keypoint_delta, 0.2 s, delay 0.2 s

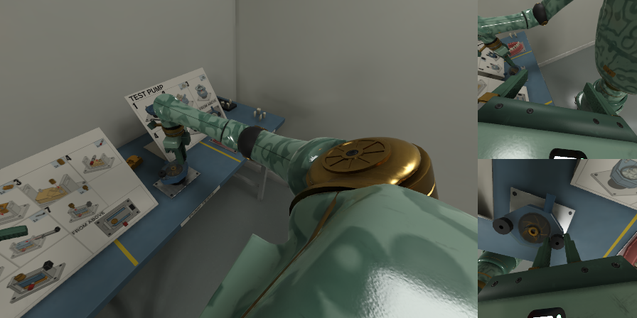R -217 470 500, 0 100 0, 7 0 100, 25. L -299 275 62, 72 46 52, 39 35 -85, 110. Base. Camera 553, 0 69 73, 100 0 0

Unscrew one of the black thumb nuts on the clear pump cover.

R500500500498499485500499515 L500500500 B500500500
